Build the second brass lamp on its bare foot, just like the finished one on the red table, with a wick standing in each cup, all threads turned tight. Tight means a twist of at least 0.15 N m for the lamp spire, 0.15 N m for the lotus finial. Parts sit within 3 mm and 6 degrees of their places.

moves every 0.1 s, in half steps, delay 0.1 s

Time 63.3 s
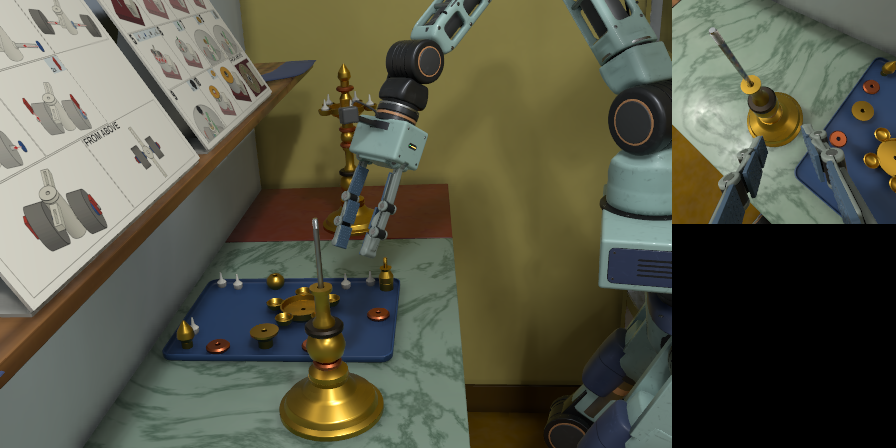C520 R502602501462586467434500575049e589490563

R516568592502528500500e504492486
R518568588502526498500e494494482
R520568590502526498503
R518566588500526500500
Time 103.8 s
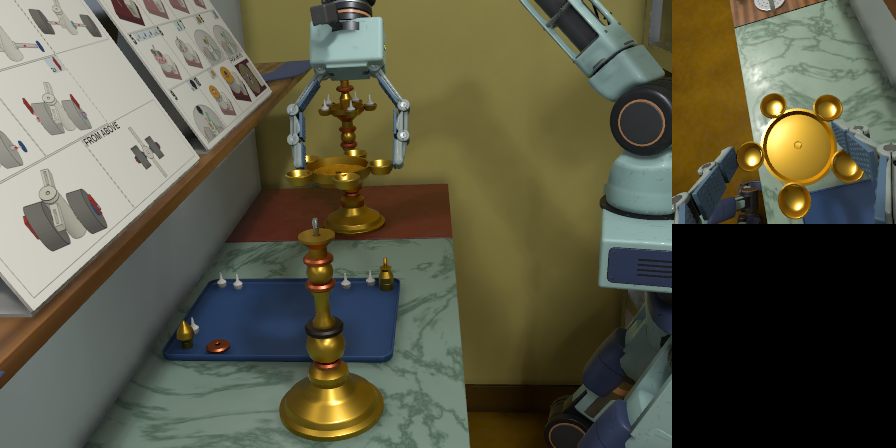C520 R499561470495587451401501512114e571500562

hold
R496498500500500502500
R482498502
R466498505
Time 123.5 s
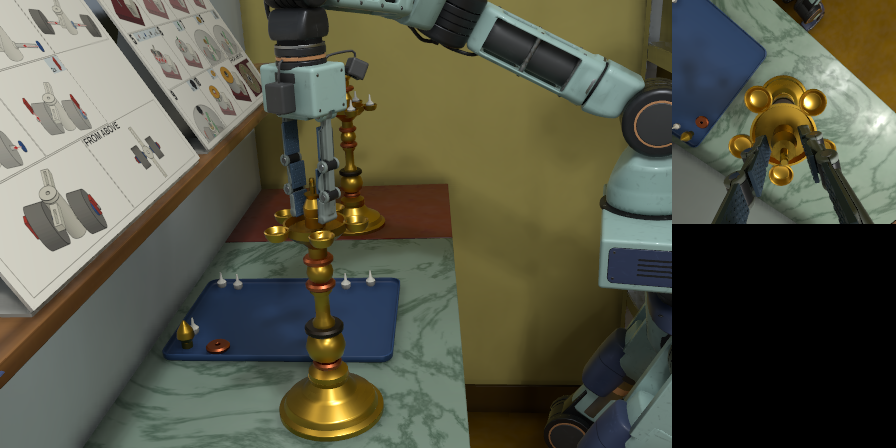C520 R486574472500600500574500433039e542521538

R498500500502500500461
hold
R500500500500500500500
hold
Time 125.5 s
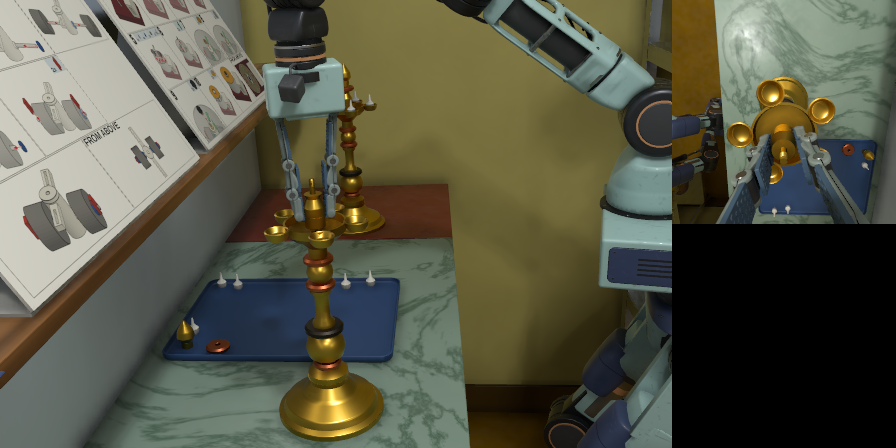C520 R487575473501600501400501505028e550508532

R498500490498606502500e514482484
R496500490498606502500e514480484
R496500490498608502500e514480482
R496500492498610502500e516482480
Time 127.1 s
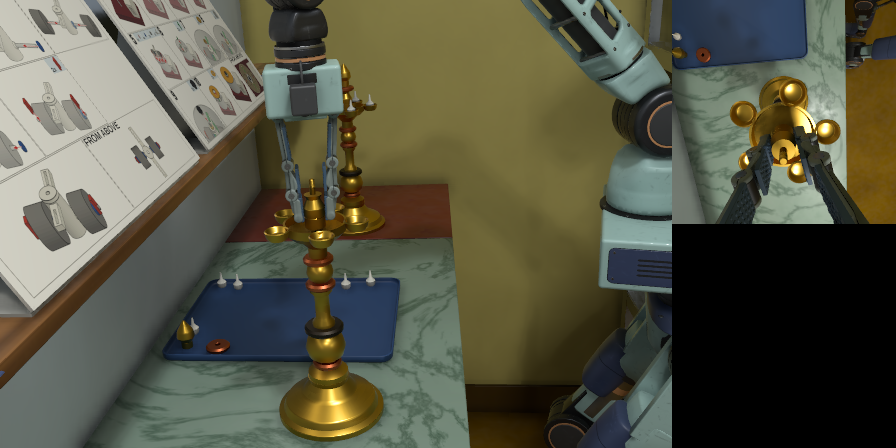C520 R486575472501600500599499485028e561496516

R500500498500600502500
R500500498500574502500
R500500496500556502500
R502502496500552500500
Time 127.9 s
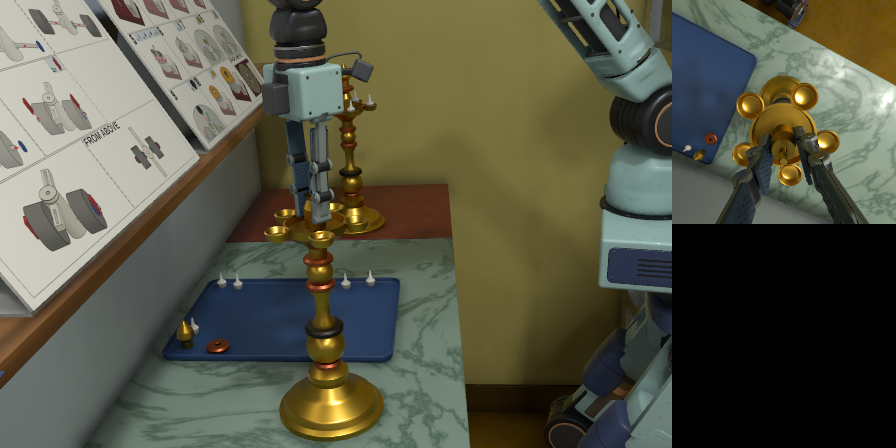C520 R486575472500600500556500417028e564494511

R502500496500498500511
hold
hold
hold
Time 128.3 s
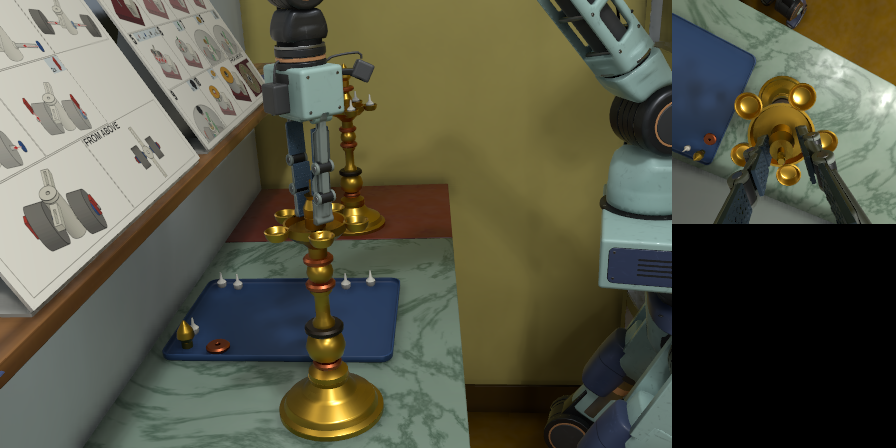C520 R486574472500600500557500418039e564494510

R500502500502486500500
R500502500502446500500
R500500500500410500500
R500500502500396500500
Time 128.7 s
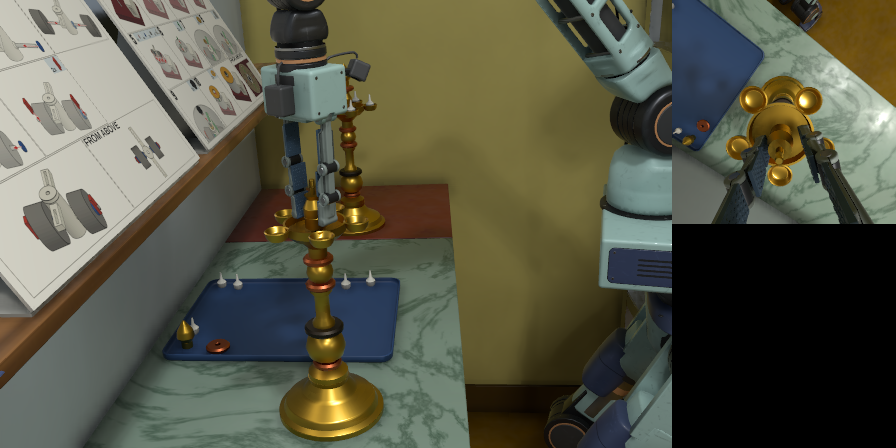C520 R486575472500600500582500443039e564495512

R500500502500390500500
R500500500500390500500
R500500500500392500500
R500500500500392500500
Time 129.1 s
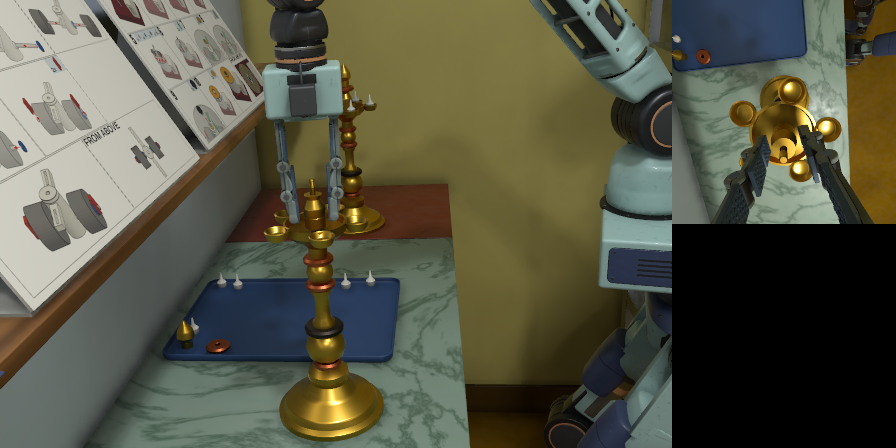C520 R486575472500600500598500521039e562496515

R500500500502392500500e488508522
R500500502502392502500
R500500500500392500500
R500500500500392500500
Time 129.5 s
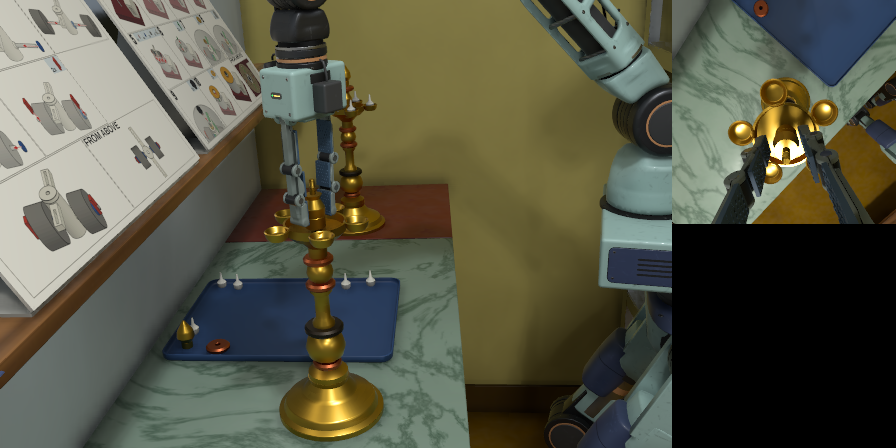C520 R486575472500600500551500586039e560497520

R498500500500392500500
R500500502502392500500e484516522
R500500500502394500500
R500500500500392500500
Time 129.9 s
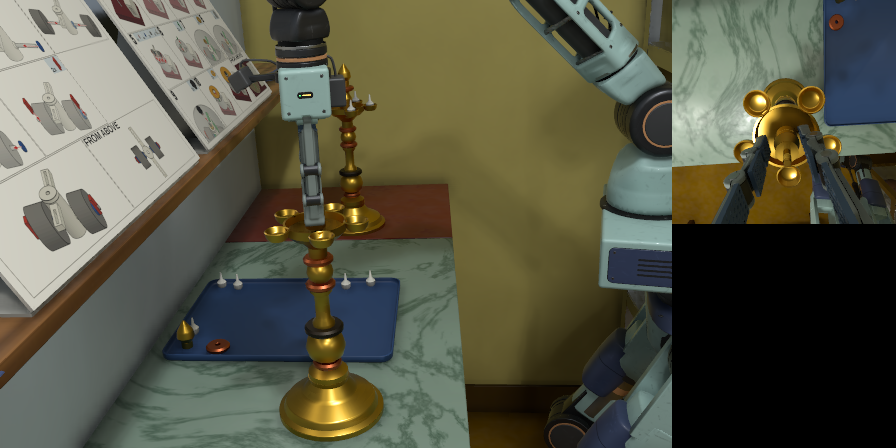C520 R486575472500600500473500596039e557500524

R500500500500392500500
R500500500502392500500
R500500500502392500500e482518520
R500500500500392500500
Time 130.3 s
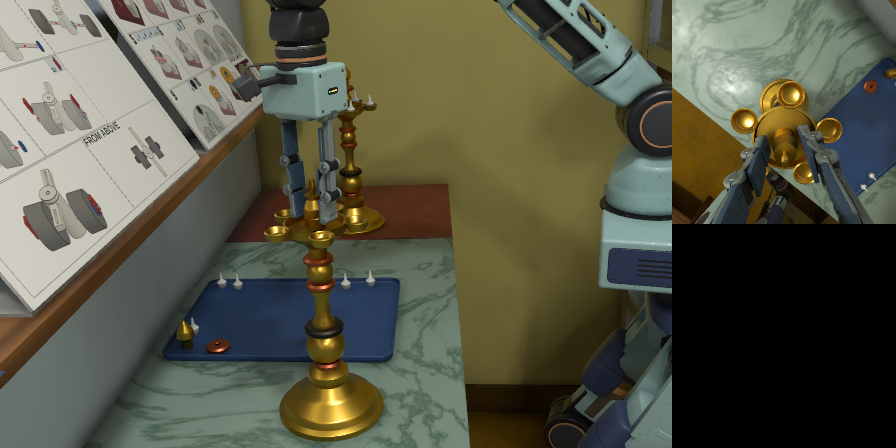C520 R486574471500600500411500546039e554503528

R500502502500392500500
R500502500500390500500
R500500500502390500500e484522516
R500500500502392502500
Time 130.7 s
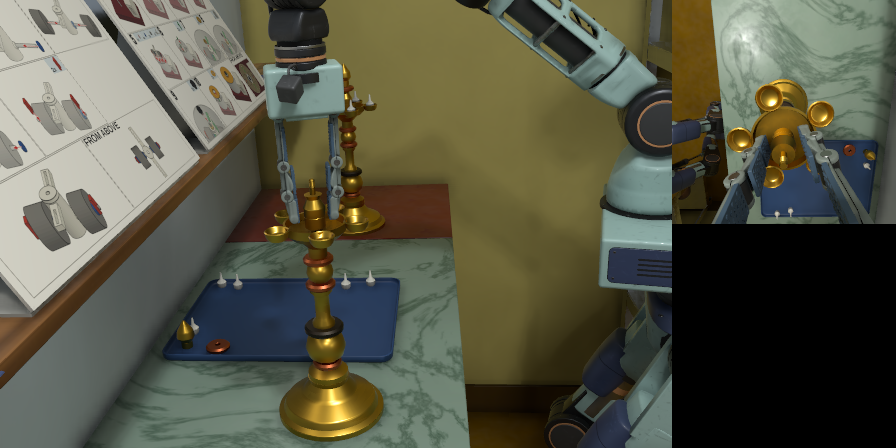C520 R486575472500600500406500467039e551507532

R500500500500390502500
R500500500500392500500
R500500500502392500500e482526512
R498500500502394500500
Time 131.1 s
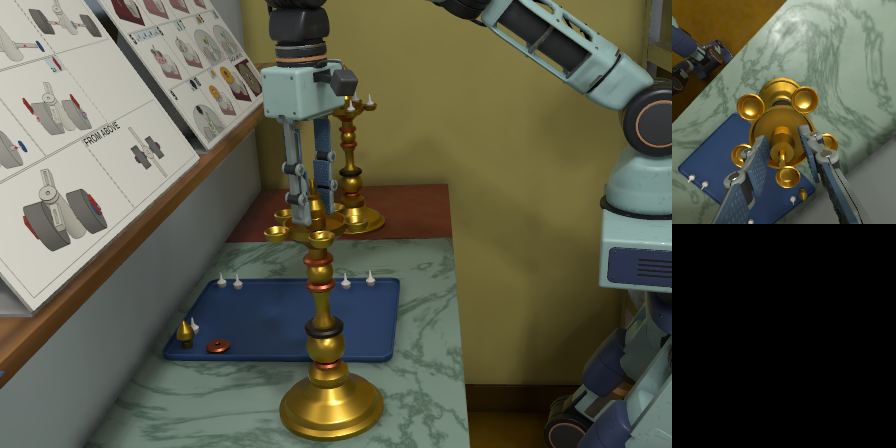C520 R486575472500600500460500408039e548511535

R500502502500392500500
R500502502500392500500
R500500500500398502500e486522508
R500500498500418500500
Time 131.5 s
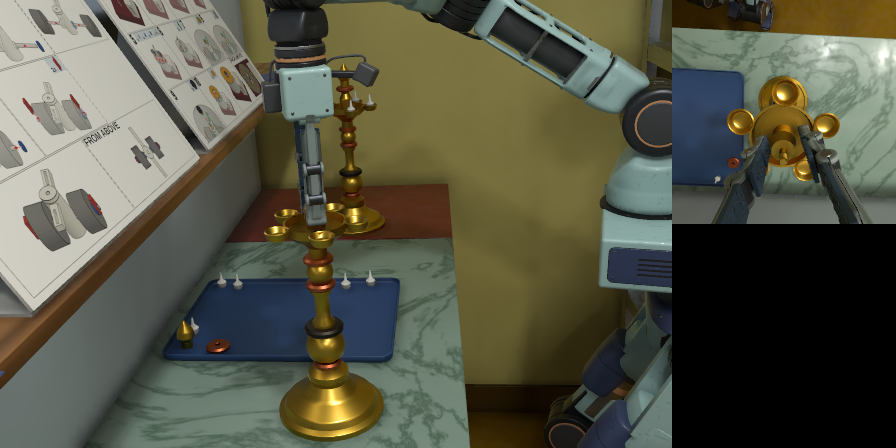C520 R486575472500600500537500407039e545516537

R500500500502434500500
R500500500502440500500e484528504
R502500500500454500500e476544512
R498502502500478500500
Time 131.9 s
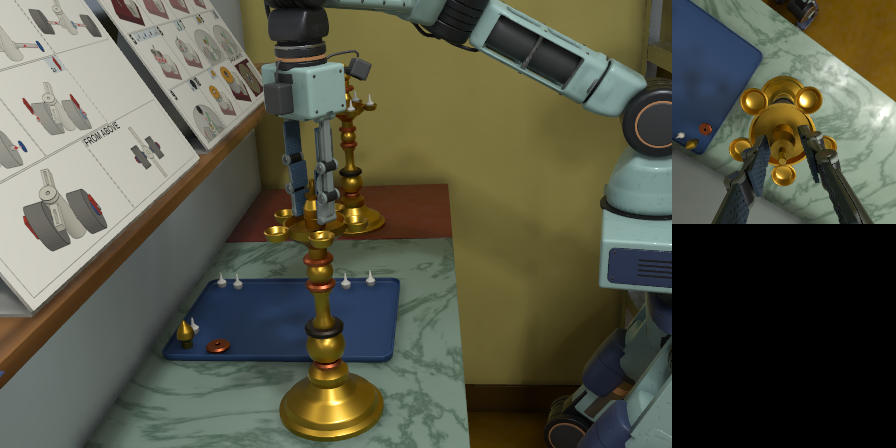C520 R486575471500600500574500432039e541522538

hold
hold
hold
R500500500500500500461
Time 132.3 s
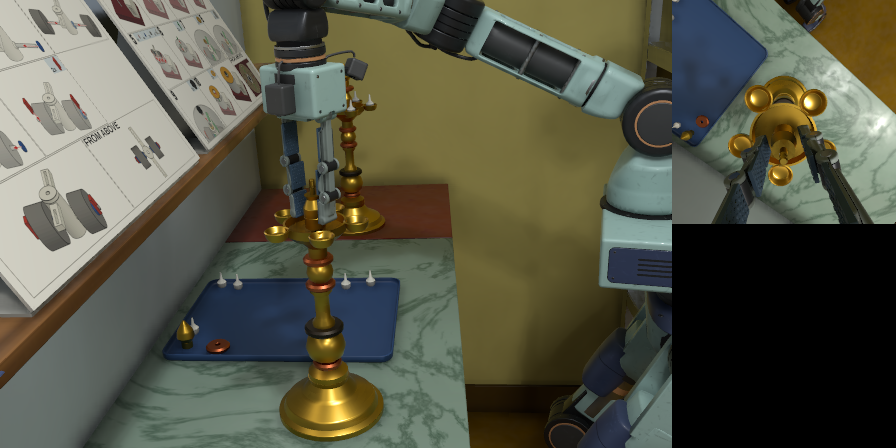C520 R486575472500600500575500434039e541523538

hold
hold
hold
hold
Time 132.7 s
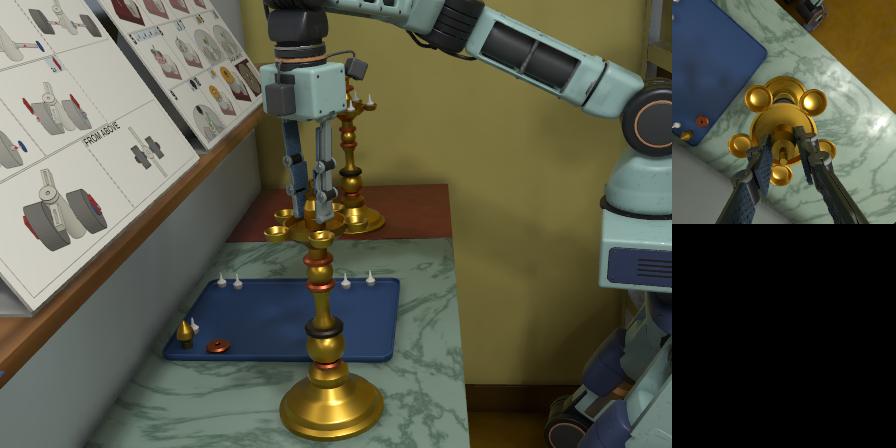C520 R486575472500600500575500434028e541523538

hold
R500500500500526500500
R500500500498568500500e504492500
R500500500498598500500
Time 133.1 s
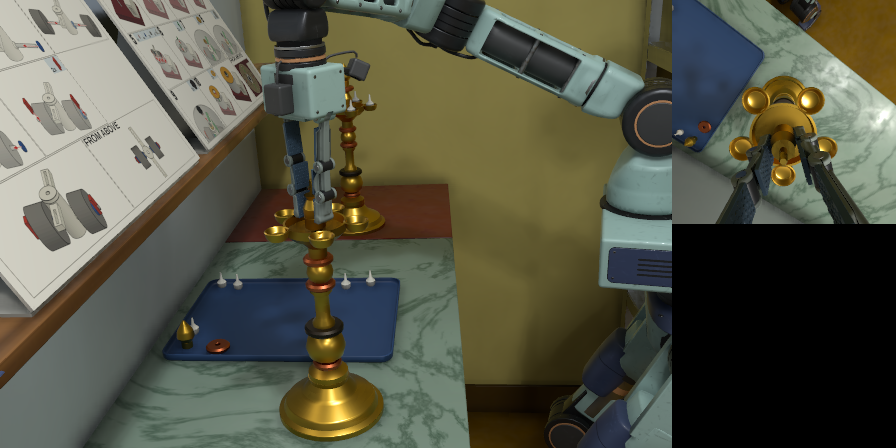C520 R486575472500600500557500418028e541522538

R500500500498606500500
R502500498498608498500e510482496
R502500498498606498500
R502500496498606500500
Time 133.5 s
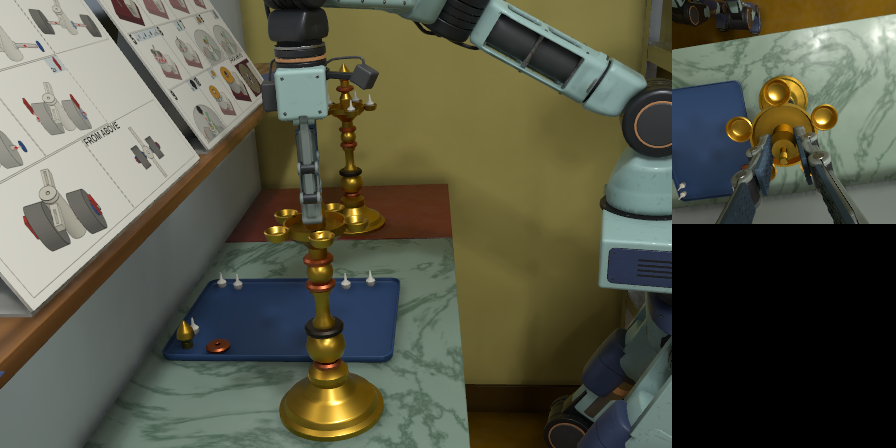C520 R486575472500600500481500402028e544518537

R502500496498608500500e512480494
R502500496498608500500
R500500494498608500500
R500500494498608500500e512480490
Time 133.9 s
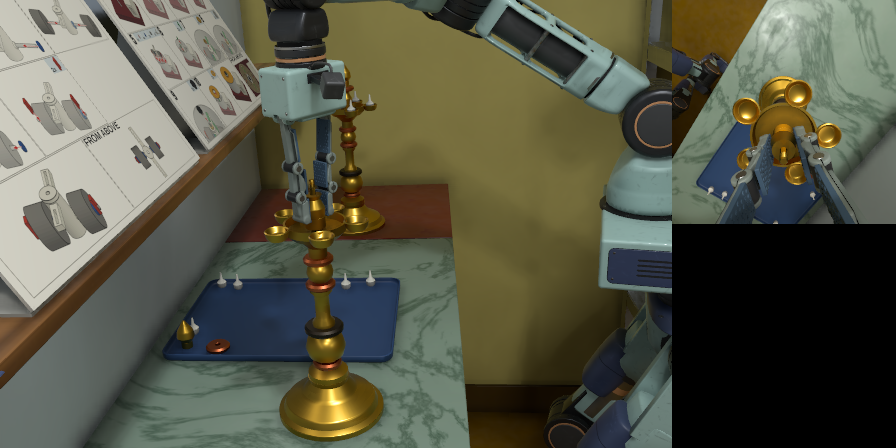C520 R486575473500600501410501455028e547513535

R500500492498606500500
R500500492498608500500
R498500492498608500500e514480488
R498500492498606500500e512484488
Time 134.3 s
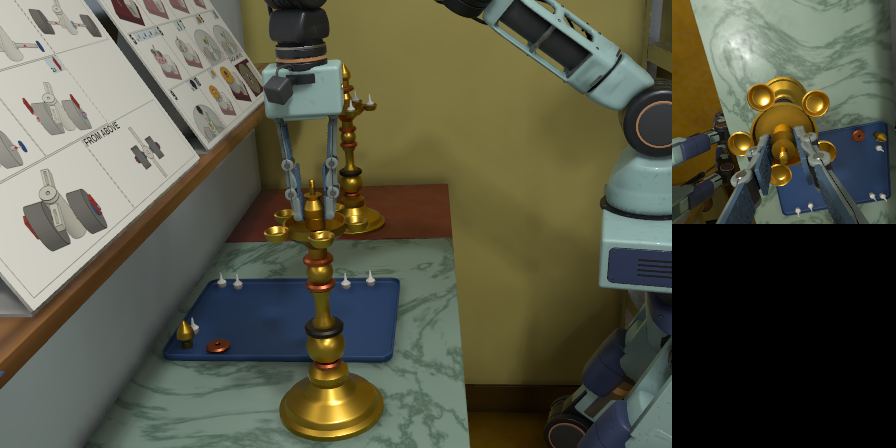C520 R487575473501600501403500525028e550508533

R496500492498606500500e512482484
R496500492498608500500e514482482
R496500492498610502500e514482482
R496500492498606502500e514484482
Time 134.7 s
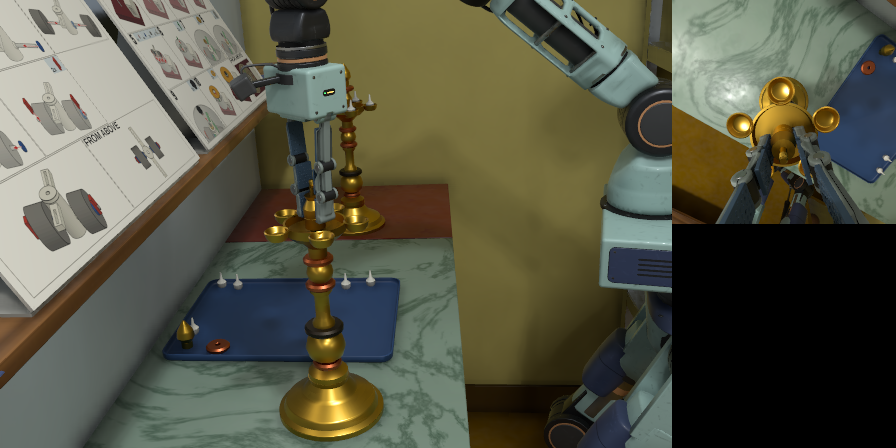C520 R487575473501600501452500588028e553504529

R494500492498606502500e514484482
R494500492498606502500e512484480
R494500494498608502500e514484480
R494500494498608502500
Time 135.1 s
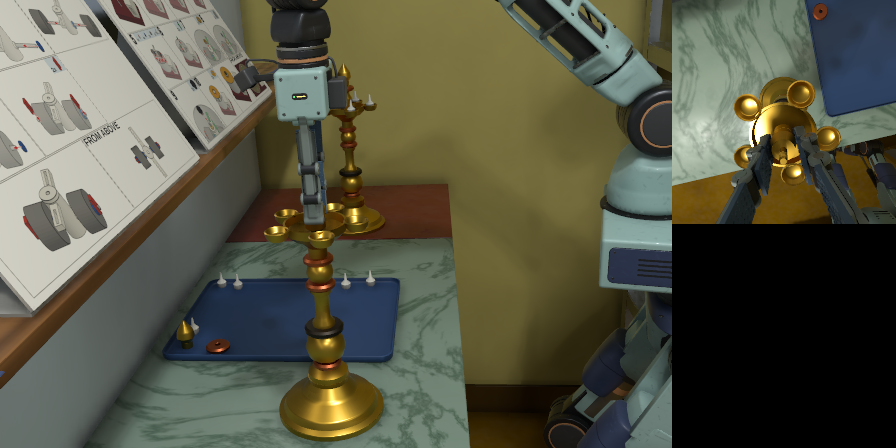C520 R487575472501600501529499596028e556501525

R494500494498608502500
R494500496498608502500
R496500496498608502500e512488484
R496500496498606502500
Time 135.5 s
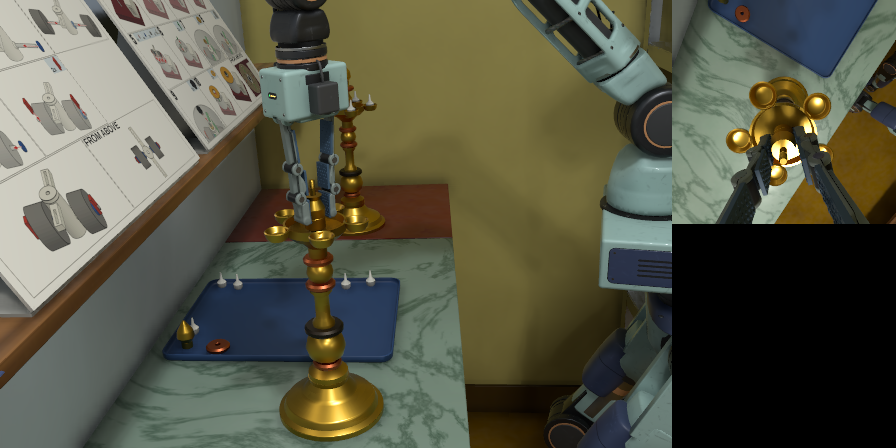C520 R487575472501600500590499544028e559498521

R496500496498608502500
R498500498500610502500
R498500498500608502500
R500500498500596502500e508494488
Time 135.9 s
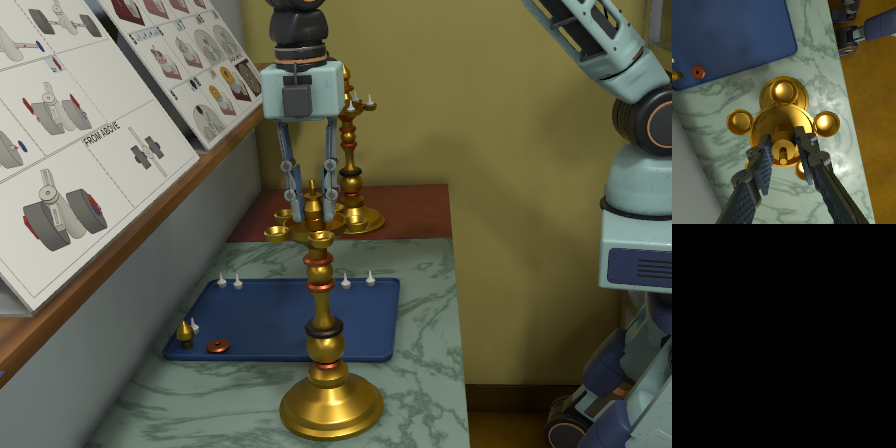C520 R486575472501600500593500464028e561496516

R500500496500572502500
R500500496500558500500
R502502496500554500500e510492482
R502500496500542500500e516490474
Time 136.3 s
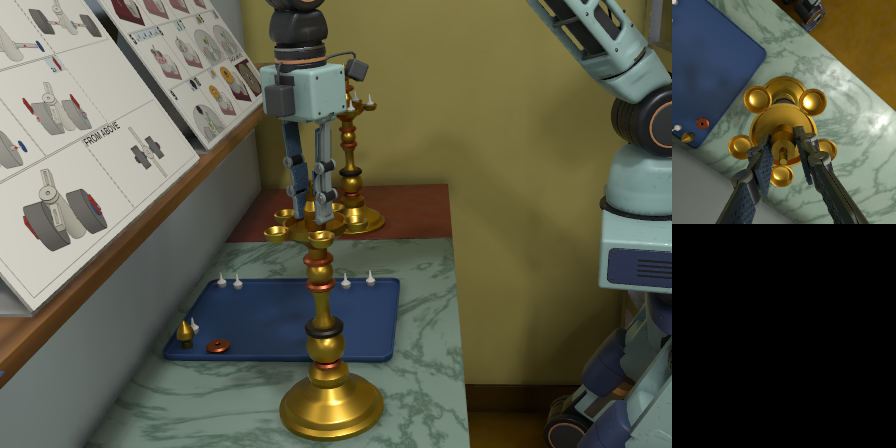C520 R486575472500600500565500424028e562495514

R502500496500520500500
hold
hold
R502500496500498500511
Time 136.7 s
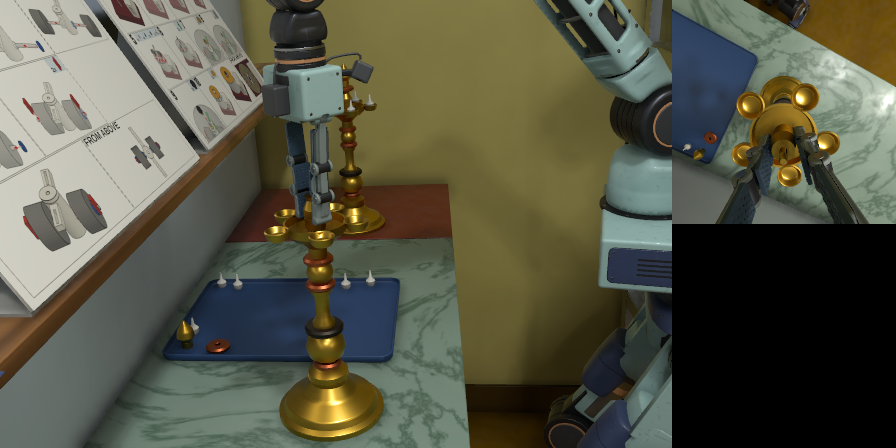C520 R486575472500600500558500419028e564495512

hold
hold
hold
R500500500500492500500
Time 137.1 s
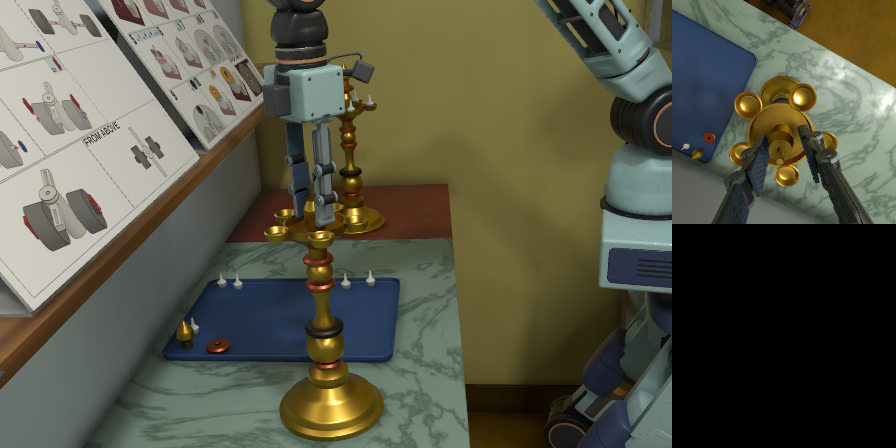C520 R486575472500600500559500419039e564495512

R500500500500454500500
R500502500500414500500
R500502502500394500500
R500500502502392500500
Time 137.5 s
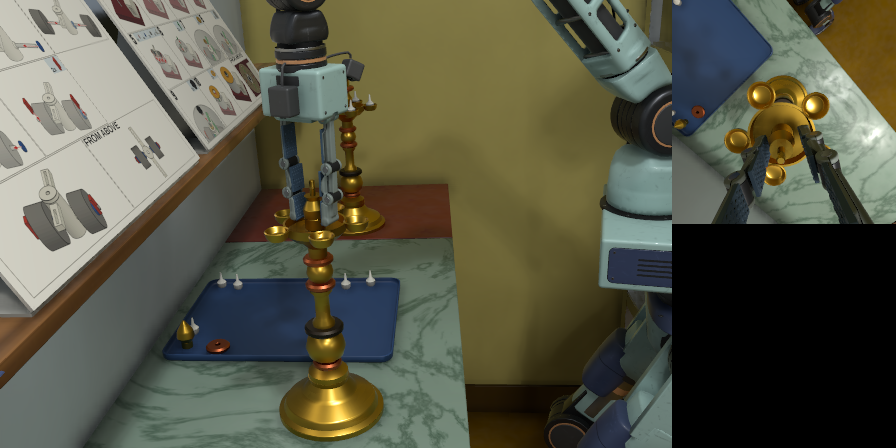C520 R486575472500600500592500461039e563495514

R500498500502394502500
R500500500500392500500e488508522
R500500500500390500500
R498500502500392500500
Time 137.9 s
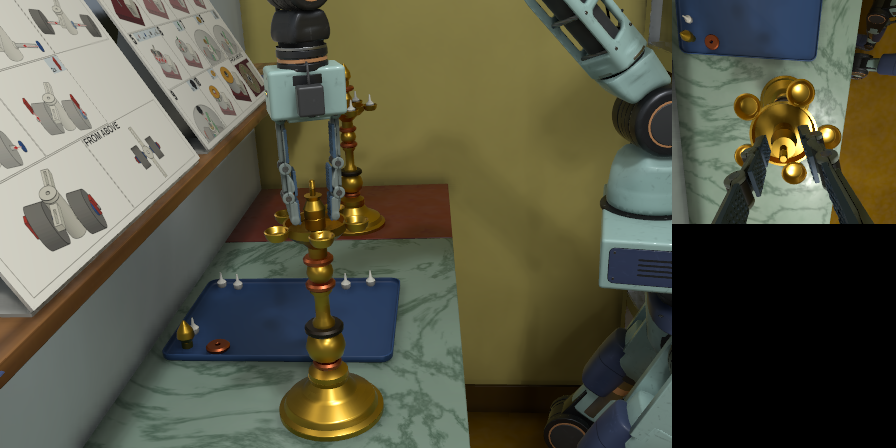C520 R486575472500600500592500539039e561497518

R500500500502392500500
R500500500502392500500e484512522
R500502500500390500500
R500500502500390500500
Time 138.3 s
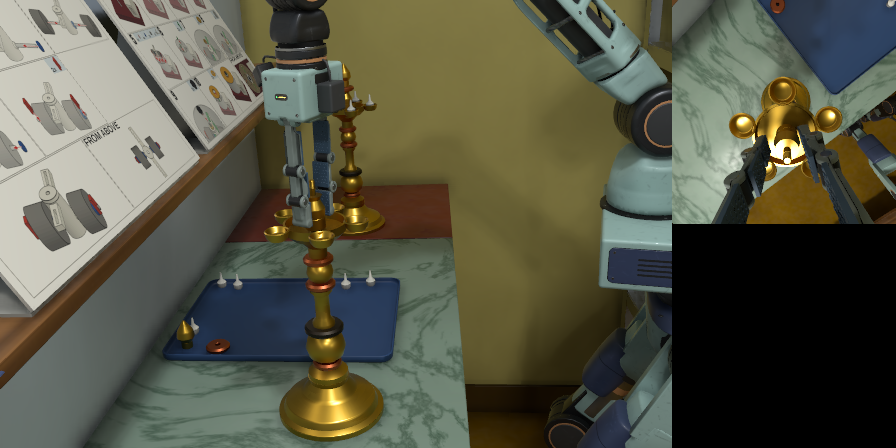C520 R486575472500600500535500594039e558499523

R500500500502390500500
R500500498502394500500
R500500500500390500500e484518520
R500500502500394500500
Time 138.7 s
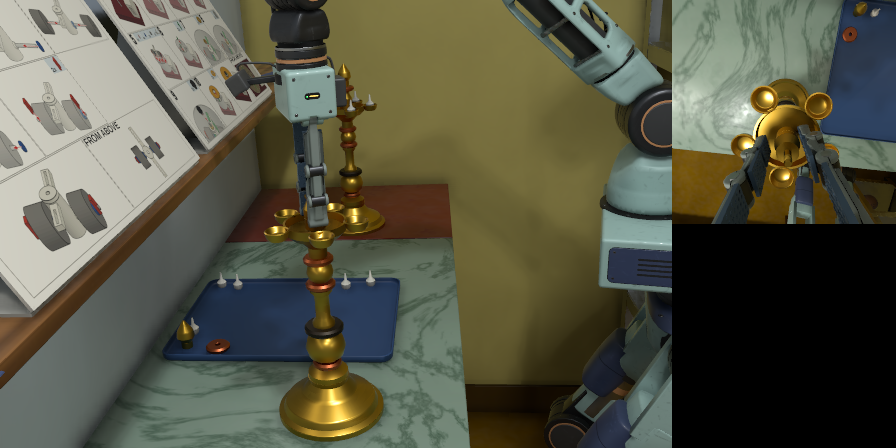C520 R486575471500600500455500589039e555502526

R500500502502392500500
R500500500502390500500e482518518
R500500500500392500500
R498502502500394500500
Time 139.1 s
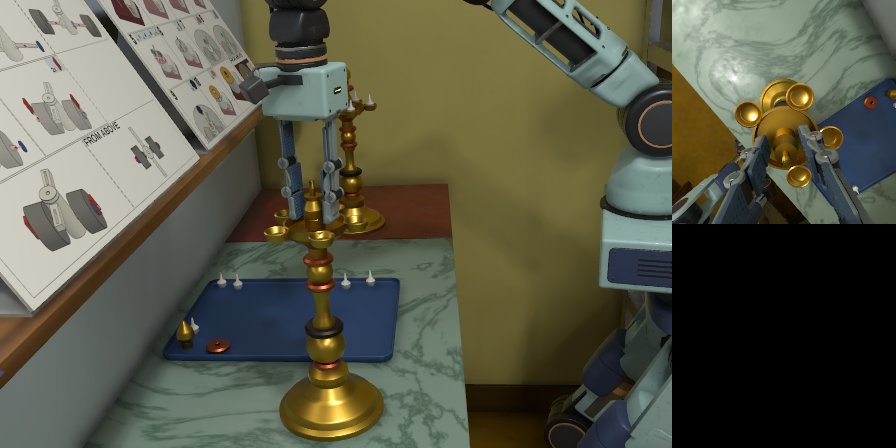C520 R486575472500600500404500529039e552505530

R500502500502392500500e484522514
R500500498502390502500
R500500500500392500500
R500500500500394500500e484524514
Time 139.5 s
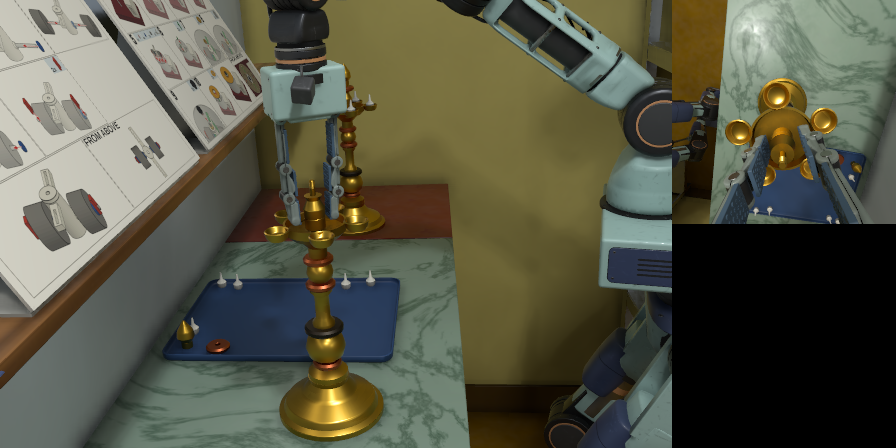C520 R486575472500600500413500450039e549509533

R500500500500392500500
R500500502502392500500
R500500500502394502500e486522510
R500502500500392500500
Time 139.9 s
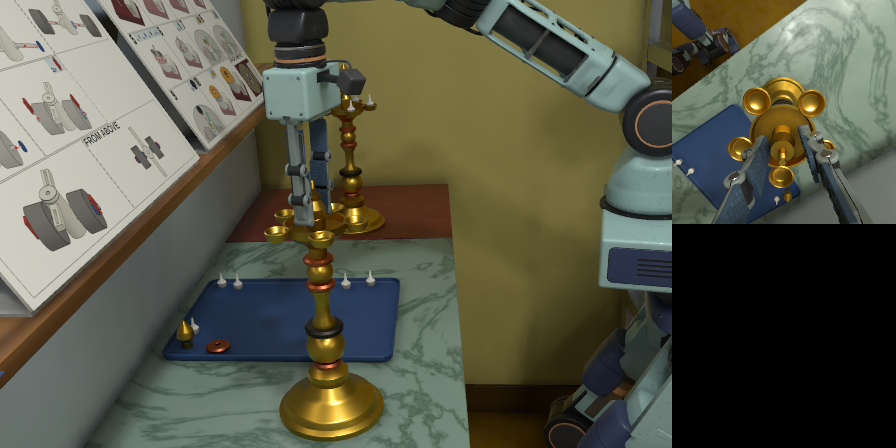C520 R486575472500600500477500403039e546514536

R500502502500392500500
R500500500500396500500e488522506
R500500500500412500500
R500500500500430500500
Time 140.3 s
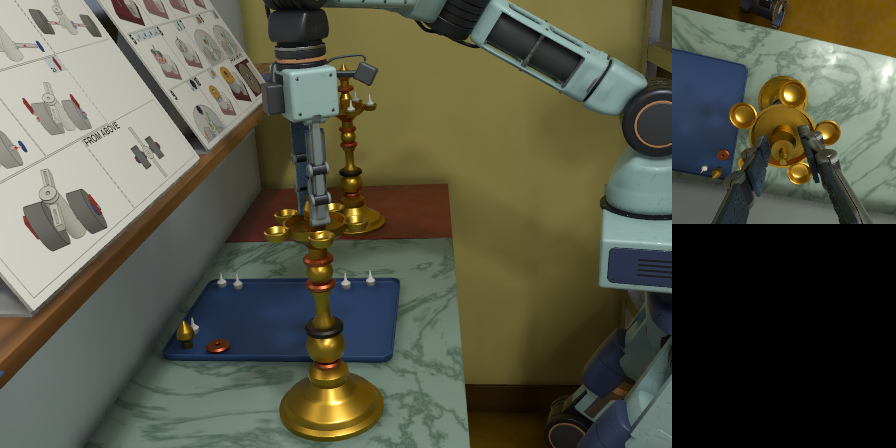C520 R486575472500600500549500413039e543519538

R500500500502440502500e490520504
R500500500502452500500e476546504
R500502500500476500500
hold
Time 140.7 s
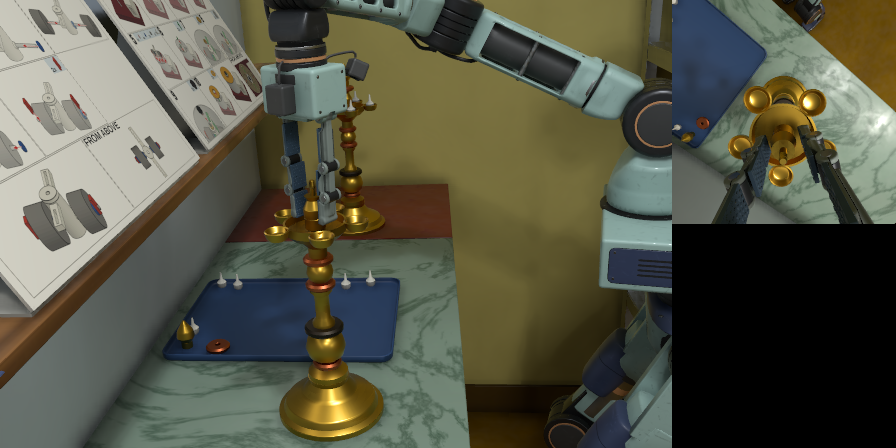C520 R486575472500600500576500435039e540525539

R502498500500500500500
hold
hold
R500500500500500500461
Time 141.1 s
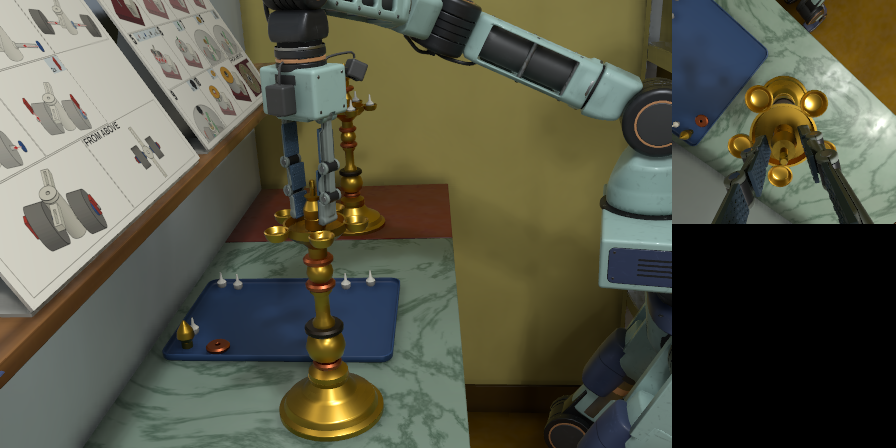C520 R486575472500600500576500435039e540525539

hold
hold
hold
hold
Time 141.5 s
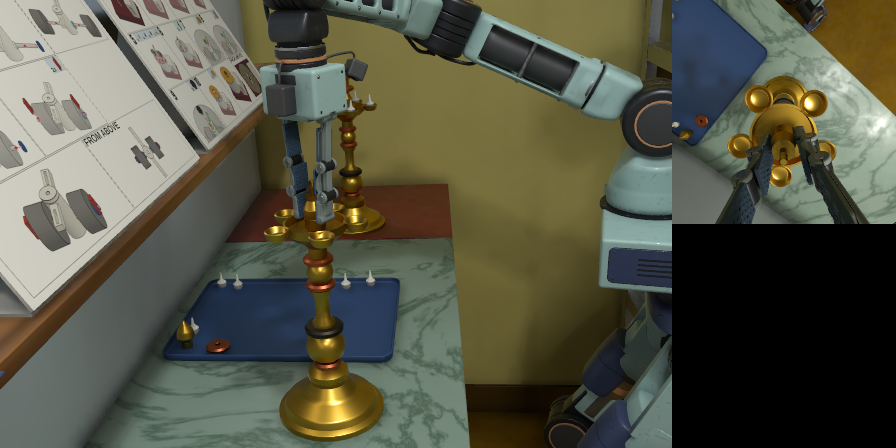C520 R486575472500600500576500435028e540525539

hold
R500502500500516500500
R500502500500556500500e502496500
R500502500500590500500
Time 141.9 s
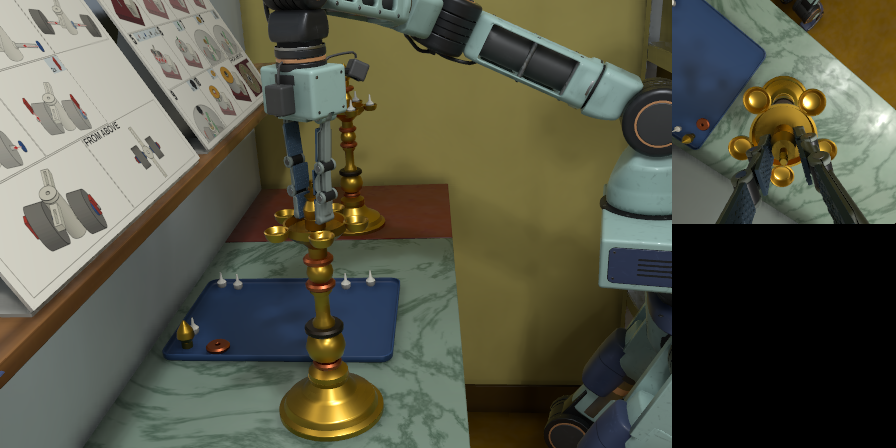C520 R486575472500600500562500421028e540525539

R500502500498602500500
R500500498498604500500e508484498
R500500498498604498500
R500500498498606498500
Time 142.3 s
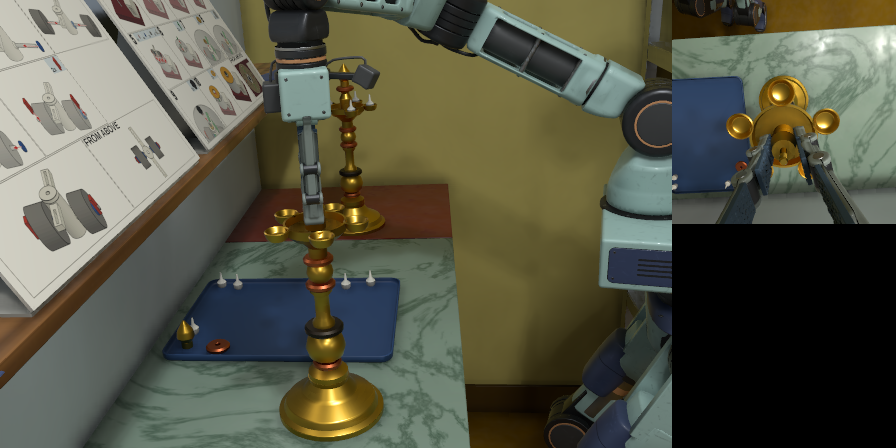C520 R486575472500600501489501401028e542521538

R500500496498604500500e510482498
R500500496498602500500
R500500496498602500500
R500500494498606500500e514480494
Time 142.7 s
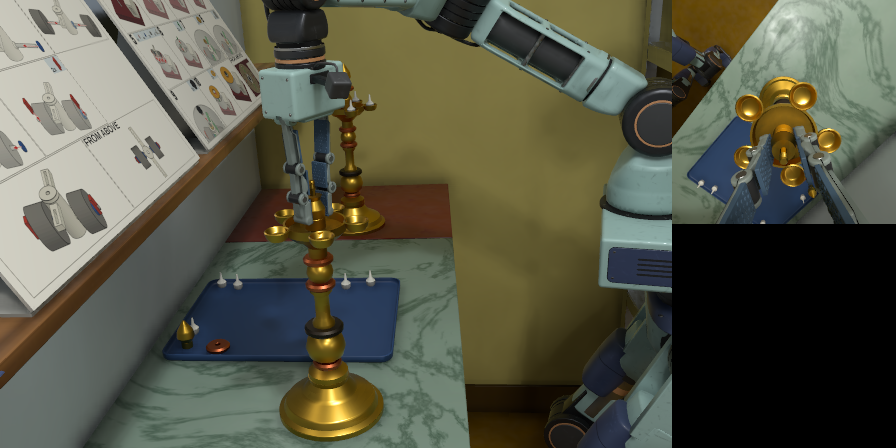C520 R486575472501600501422501438028e545516537

R500500494498604500500
R498500494498602502500
R498500494498604502500e512478490
R498500492498604500500
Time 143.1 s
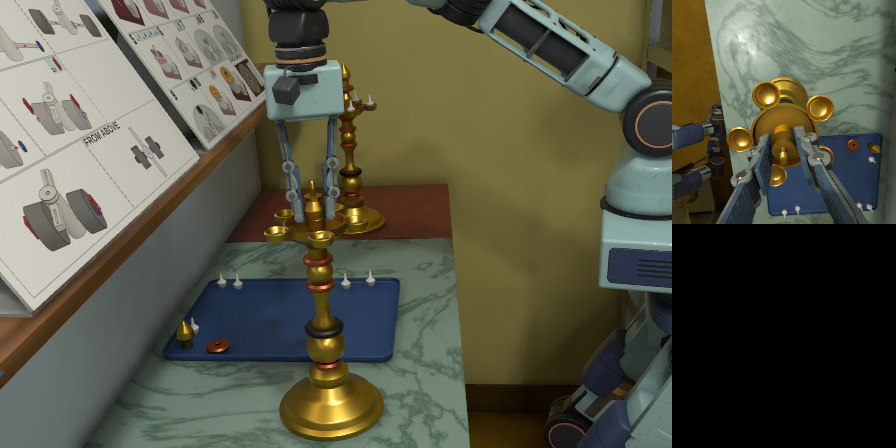C520 R487575473501600500401500512028e548512535

R498500492498604500500
R496500492498604500500e512482486
R496500492500606500500e512484486
R496500492498604500500e512484484
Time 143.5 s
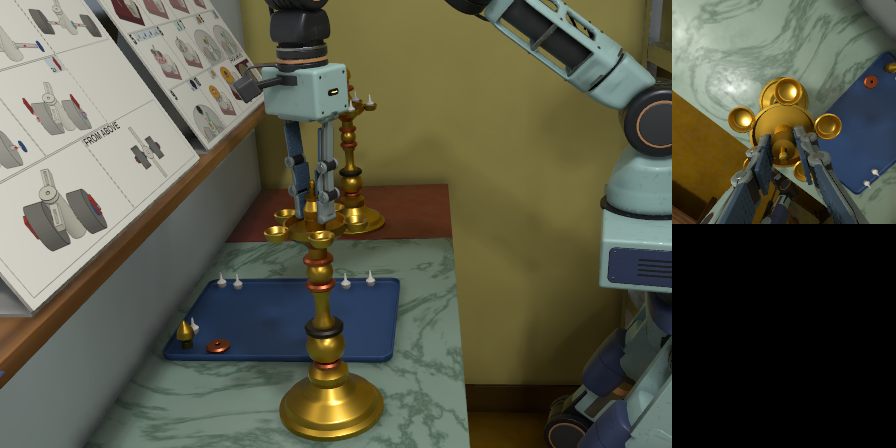C520 R487575472501600501438500578028e551507532

R496500494498606500500e514482484
R496500494498604502500
R496500494498604502500
R494500494498604502500e512486484
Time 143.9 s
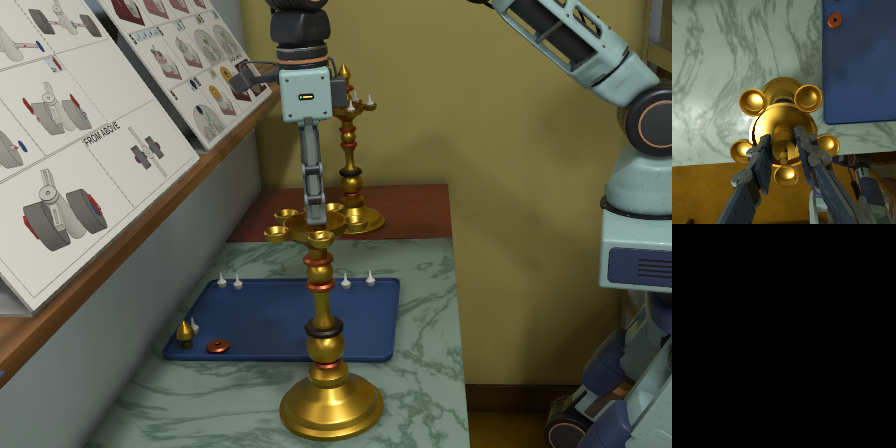C520 R487575472501600501512499599028e554503528

R494500494498606500500
R496500496498604502500
R496500496498604502500
R496500496498604502500e512488484
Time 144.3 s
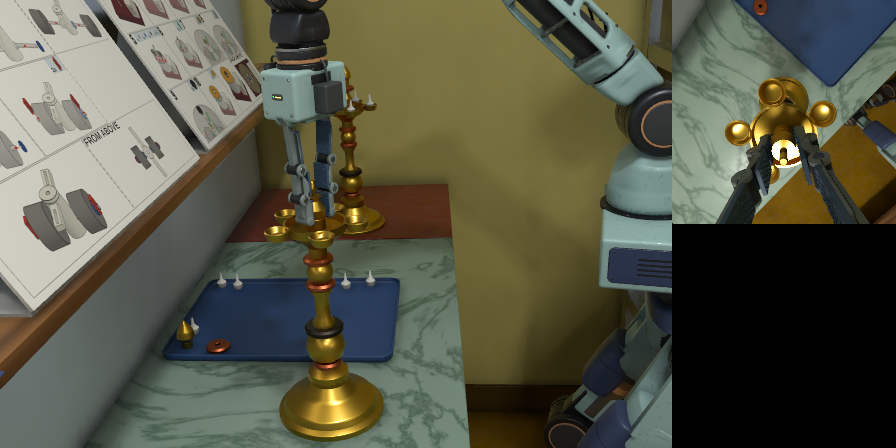C520 R487575472501600501579499561028e557500524

R496500496498604502500
R496500496498606502500
R498500496500604502500
R498500496500606502500e512490484
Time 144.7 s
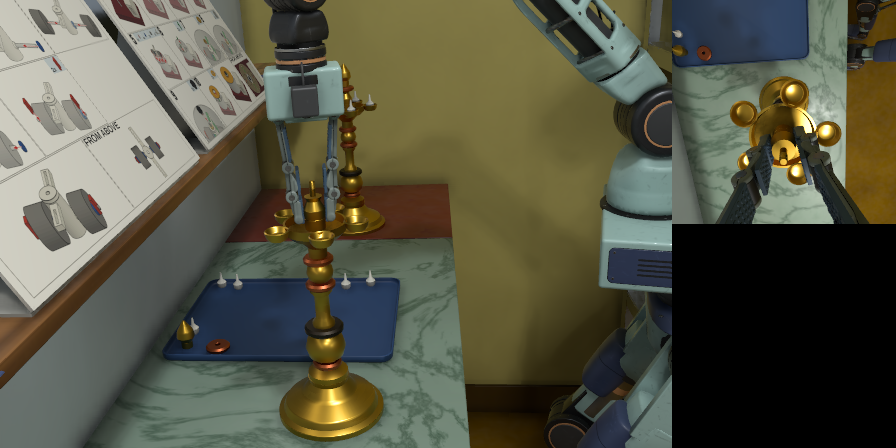C520 R486575472501600500599499488028e559498520

R498502496500606502500
R500502496500588502500
R500500496500548502500
hold
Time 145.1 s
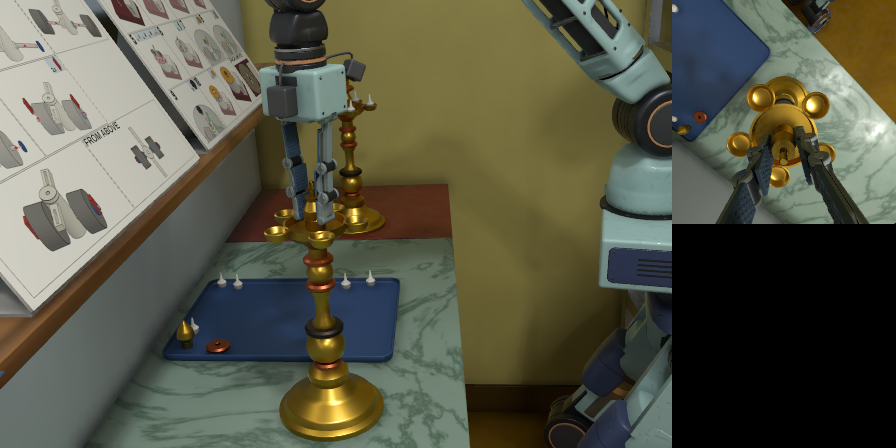C520 R486575472500600500575500434028e561496517

R500500496500504500500
hold
hold
R500500496500500500516
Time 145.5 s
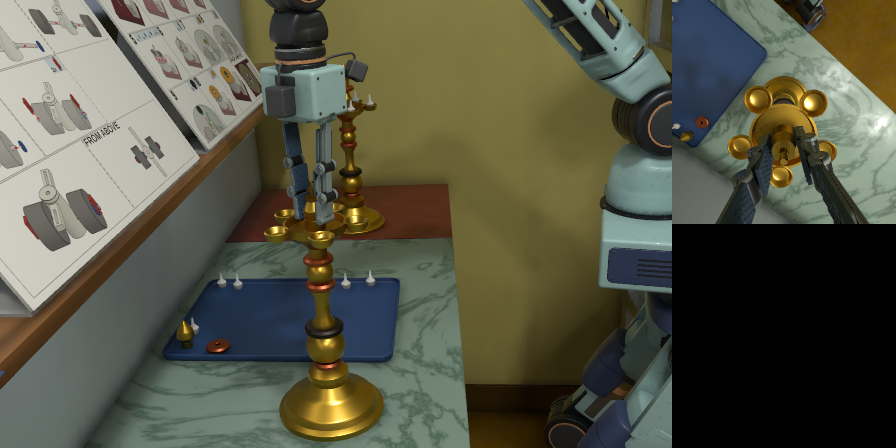C520 R486575472500600500574500433028e561496517

hold
hold
hold
R500500500500484500500
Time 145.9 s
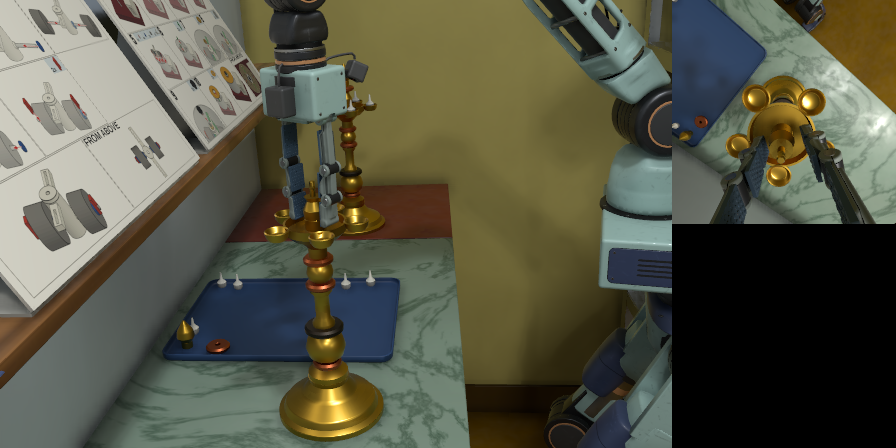C520 R486575472500600500574500433044e561497517

R500500500500442500500
R500500500500406502500e490506520
R500500502500392502500
R500502502502392500500
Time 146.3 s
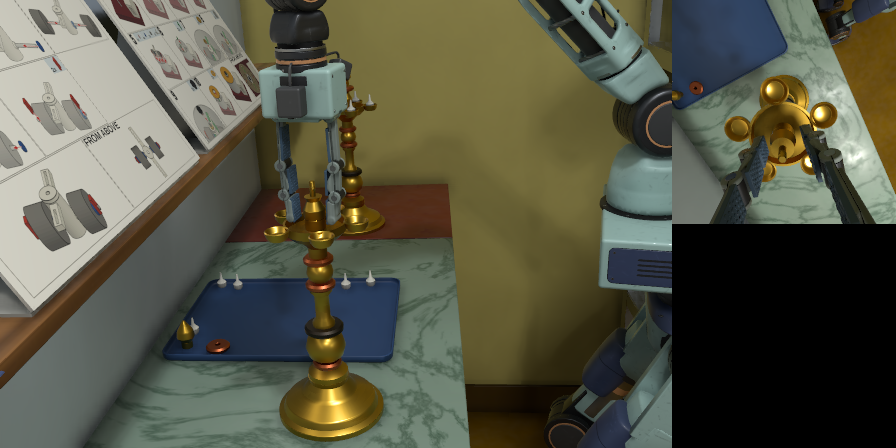C520 R486575472500600500599500486044e559497520

R500502500502392500500
R500500498500390500500e484514522
R500500502500392500500
R500500502502394500500
